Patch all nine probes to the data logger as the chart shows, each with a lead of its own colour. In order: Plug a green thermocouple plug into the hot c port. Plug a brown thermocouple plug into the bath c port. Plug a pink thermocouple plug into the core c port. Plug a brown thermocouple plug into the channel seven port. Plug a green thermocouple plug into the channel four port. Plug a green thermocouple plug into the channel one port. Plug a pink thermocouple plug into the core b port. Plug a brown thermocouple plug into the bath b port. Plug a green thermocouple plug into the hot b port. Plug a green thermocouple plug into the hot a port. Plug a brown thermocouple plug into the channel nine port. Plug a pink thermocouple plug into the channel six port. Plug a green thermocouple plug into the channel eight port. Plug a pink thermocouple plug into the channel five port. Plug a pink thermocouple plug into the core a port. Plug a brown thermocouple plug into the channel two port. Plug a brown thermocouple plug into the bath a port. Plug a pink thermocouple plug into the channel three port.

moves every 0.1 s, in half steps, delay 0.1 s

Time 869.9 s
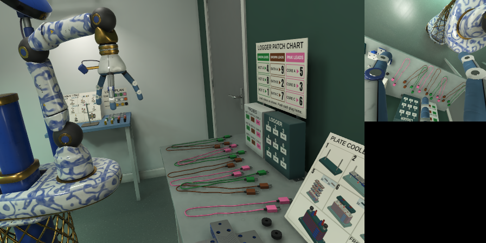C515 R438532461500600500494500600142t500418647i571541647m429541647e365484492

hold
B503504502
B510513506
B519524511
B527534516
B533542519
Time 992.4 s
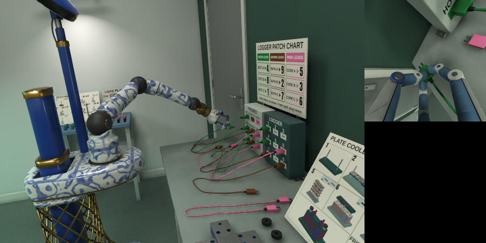C515 R555608615576564511437577491010t500496640i517504645m483504645e435532600

R512424422500500500500e507430450
R512424422i468490479m532490479e501440454
R512424424e499446458
R510426422500498500500e499452458
R512438414e505456454
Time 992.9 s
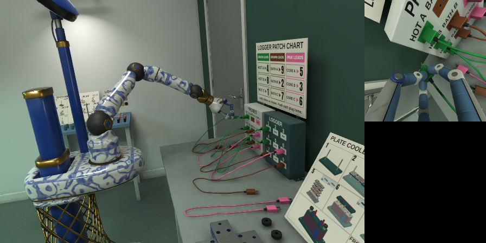C515 R558588595576563512437577491010t500496640i517504645m483504645e436516587

R516452408t500507496
R518472400
R517490396
R515498394i467491478m533491479
R515498394e529492453
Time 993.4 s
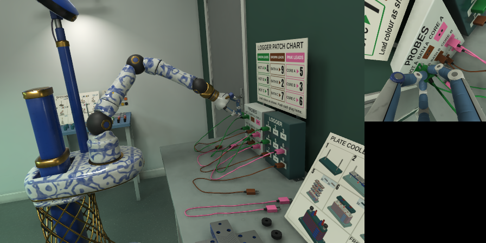C515 R562581571576563512437577490010t500496640i517504645m483504645e440509575

R515500392500500498500e529500459
R515502392t500506497e531504459
R517500392e535508457
R517498392e537510457
R515500392i466491478e537514455
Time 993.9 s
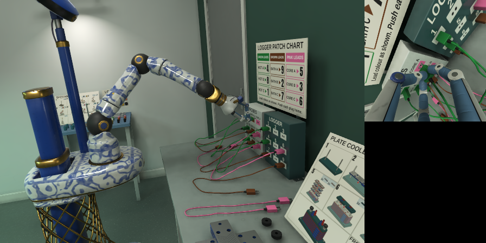C515 R566581542577563512438578490010t500496641i517504646m483504645e448508563

R515502394500498498500m533491478e539516451
R516514398e541524451
R516530404t500505497i466491477m534491478e545532451
R510560426e545540461
R507586450e545548471
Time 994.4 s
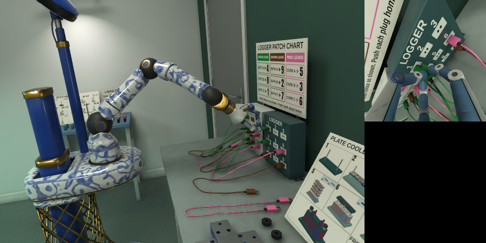C515 R571588514577562513439578490010t500497641i517505646m483504645e461516549

R503602472e542554481
R502606482e540558487
R500602490t500504498e536558493
R504592494e532556493
R512566498e526548493
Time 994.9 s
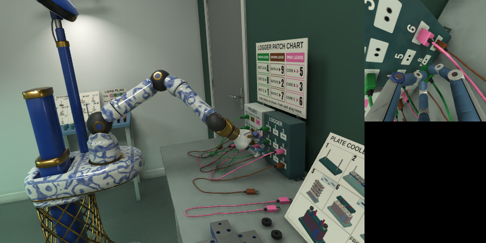C515 R572612510577562513439579490010t500496641i517504646m483504645e469528546

R518538502t500511493i469487479m531488480e518536496
R514516504
R506504502
R502498500
hold
hold
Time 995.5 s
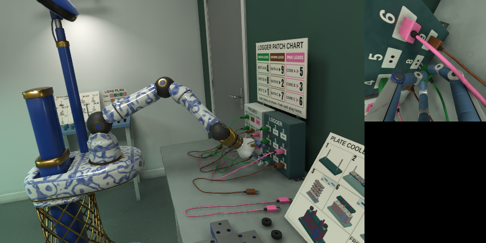C515 R575620510578562513439579490010t500497641i517504645m483504645e473536545

R502498500500498496500
R506496500500498494500
R508496502500498494500
R510498502500498496500
R512498502
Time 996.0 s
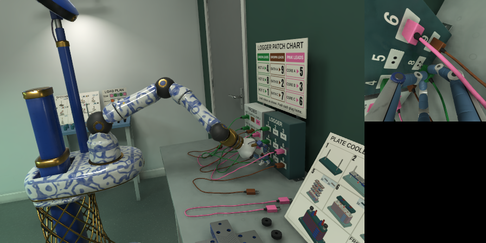C515 R576619510579559513442581489010t500497640i517504645m483504645e474537544

R512500502
R514500504
R518500504500500498500
R520500504
R522500503
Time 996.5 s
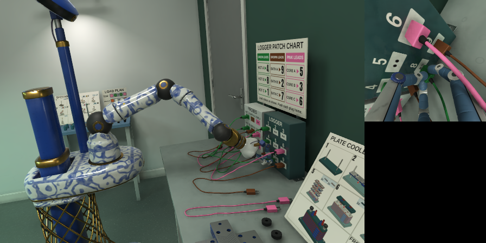C515 R579619510580559514443581489009t500498640i517505646m483505645e475539543

R522500503
R526502505
hold
Rt500508495
hold
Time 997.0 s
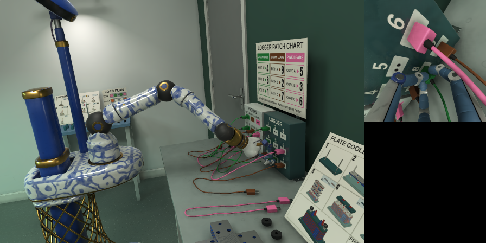C515 R581619511580559514442581489009t500499639i517506646m482505645e475540542

hold
R512502502t500504498i483492492m517493492
R508502502t500499500i499500500m501500500
R506502502i501500500m499500500
R500502500t500498500i501500500m499500500
R494502498t500497501i501501500m499501500
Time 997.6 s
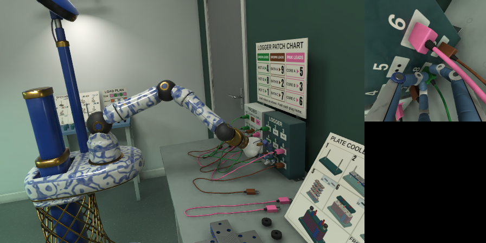C515 R582619511580558514443581489012t500498639i519506646m480506646e475540543

R490502498t500496501m499502500
R490500498t500483504i506507500m494507500
R488496498t500475506i507508500m493508500
R480486496t500480505i505506500m495507500
R472472495t500490503i501502500m499503500e486472512
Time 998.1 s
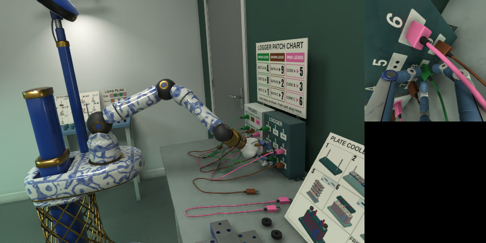C515 R578618510580558514443581489039t500475645i525514646m474513646e474537543

R468454495m502501500
R472440493500502502500i499500500
R475426475500506504500
R479426452500508504500
R474458429500508504500e489476474
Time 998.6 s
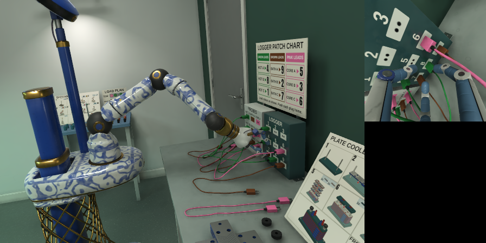C515 R571604506580559511442581490040t500472646i524514646m476514646e469527545

R468496413500506504500e503498466
R466520407500506504500e511512458
R466528405500506502500e513518454
R466530407500506502500e513522452
R466530407500508502500e511522450
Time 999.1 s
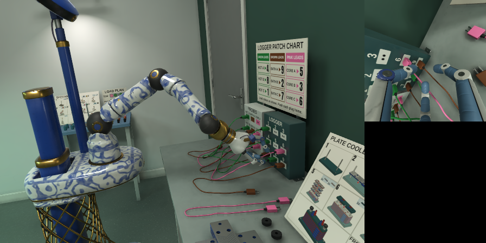C515 R563605483579561507439579494040t500472646i524514646m476514646e469526535

R464530407500508504500e511524448
R464530409500506504500e509526446
R464530409500506502500e507530444
R466528407500508502500e505532442
R466528409500508502500e503532442
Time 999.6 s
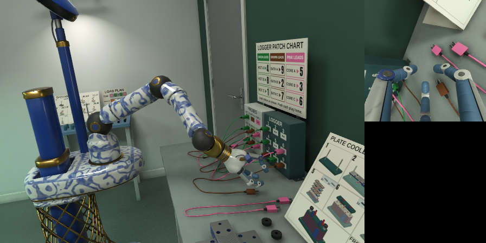C515 R552614455577564501437577499040t500472646i524514646m476514646e472534518

R468526415500506502500e499532444
R474520435500506502500
R483514456
R491506478
hold
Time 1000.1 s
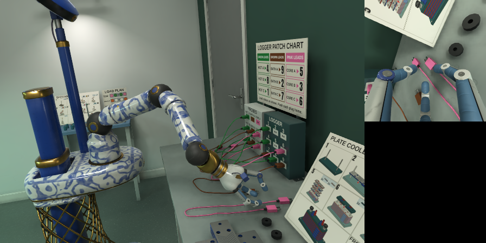C515 R546619440576565499435576501040t500472646i524514646m476514646e471540507

R500500498
R500500500
hold
hold
R514506500500502504500
R528516499500502508500
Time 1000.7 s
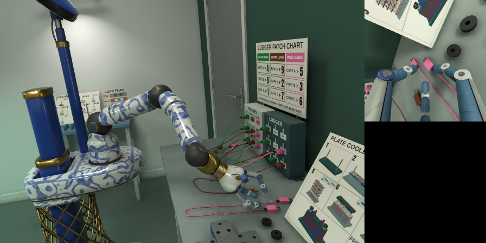C515 R547620440576565498435576502040t500472646i524514646m476514646e471541507

R538524499500500512500
R540528499500500512500
R532528499500502508500
R520526500498502504500
R510522500498500502500
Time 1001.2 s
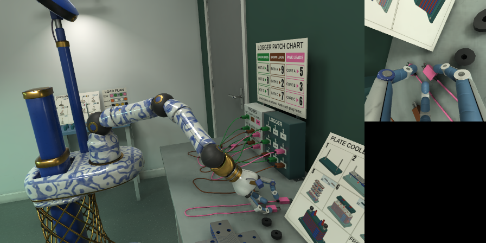C515 R556627439570572498428570502040t500472646i524514646m476514646e473550505

R504520502
R500512500
hold
Rm499502501
Ri500503501
Rt500502500i498501501m501501501
R502506500t500507501i493498501m506498501
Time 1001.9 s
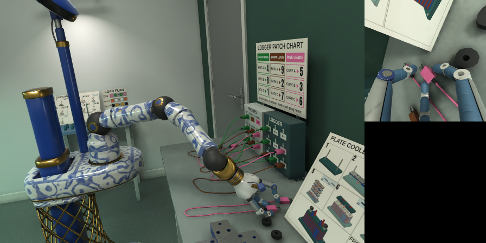C515 R556629439569572498428569502038t500473646i524512646m476512646e473552504

Rt500511501i490496501m510496501
R502508502t500512500i489495500m510496500
Rt500502499i497500499m503500499
Rt500506496i488496493m511496494
Rt500512491i478491485m521491486
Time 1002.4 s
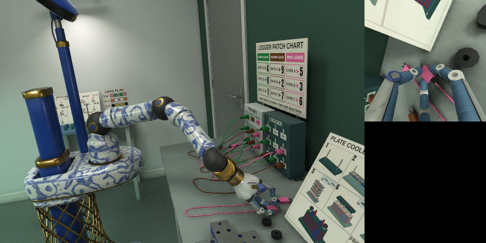C515 R556630439569572498428569502021t500484646i518507647m481507646e473552504

Rt500519488i471486480m529487481
R500496500t500514491m528489482
R498480502t500507496i472491482m528491483e502492508
R498464508t500505498i471491482
R505454532500498498500
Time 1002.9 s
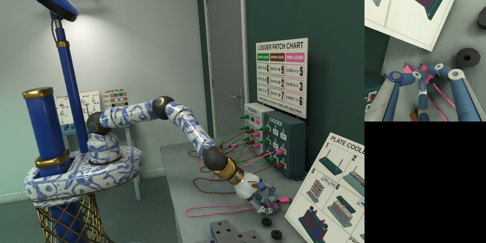C515 R556628440569572498428569502011t500495639i517503644m482503644e474551505

R511452558502494498500t500504498m529492482
R516452580500492498500
R518450590500492496500i471491481e502452564
R520448594500490496500i470491481e498454566
R520450594502490496500t500504498e491456560
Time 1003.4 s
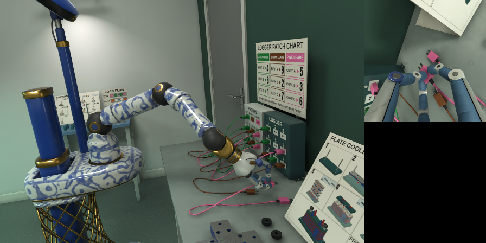C515 R560613461572569502431572497011t500495639i517503644m482503644e473537521

R520450594502490496500i470492481m529493482e487458558
R520450594500490496500
R520450594500490498500t500503499m530493482
R520454596502490498500
R520468598502492496500
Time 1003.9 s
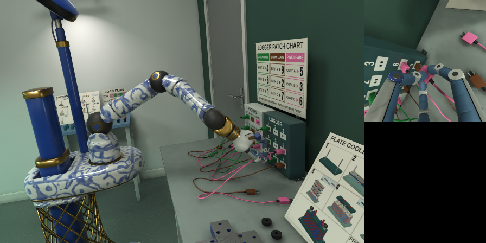C515 R566600486574567509434574492011t500495639i517503644m483504644e469526535

R520490600500494496500e489486552
R522512595500494498500i469493480e497502552
R522528585e503514542
R523528555502498500500m530493481
R525520529
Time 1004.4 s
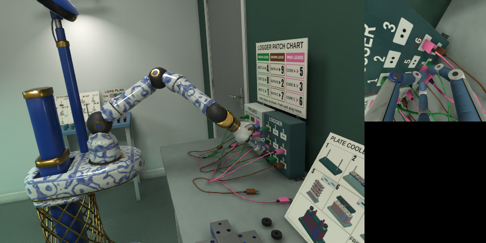C515 R571603508574566512435575489011t500495639i517504644m482504644e468525546

R518510510t500502499m531493481
Ri468493480
hold
Rt500502500
Rt500501500i468493479
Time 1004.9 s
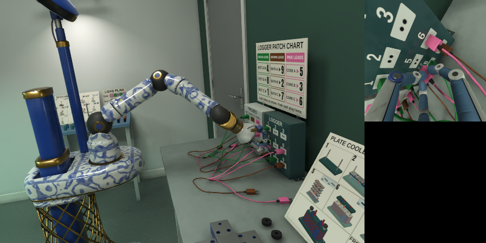C515 R574605510575565513435576490011t500495639i517504644m482504644e469528546

Rm531494480
R502500500
R508498502500500498500m532494480
R514498502
R516498502500500498500t500501500
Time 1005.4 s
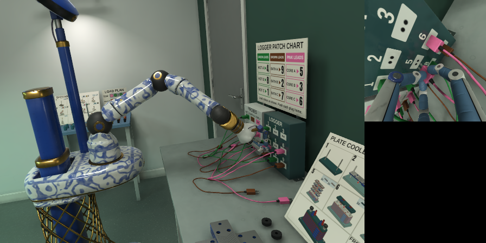C515 R576604510575565513436576490011t500495640i517504644m483504644e470529546

R514498502i467493478
R512500502i467493479
R512500502t500500501
R514500502i468494479
R518500504i468494480
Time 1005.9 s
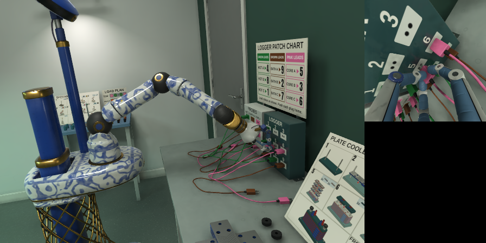C515 R579604510575565513436576490011t500495640i517504644m483505644e471531545

R520500504m531494481
R520500506
R522502505
R522502505
R516502506t500506495i473489483m527489483
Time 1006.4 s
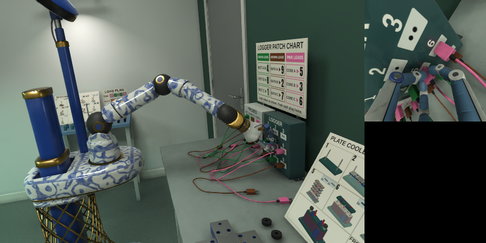C515 R582604511575565513436576490011t500495640i516506644m482506644e472533544

hold
hold
hold
hold
R514502506500498498500
